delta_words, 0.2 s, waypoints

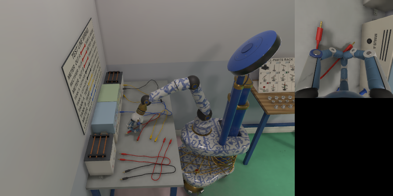R -150 1098 1006, -45 84 -29, -82 -26 51, 1, tips 0 -10 132, 5 2 130, -7 5 133. Base. Camera 1134, -2 63 78, 100 3 0

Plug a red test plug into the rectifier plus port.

R right 1 up 10 away 6 tipnear 1 cw 3 tipleft 1 close 1t500507496i494498496m511494492 B500500500
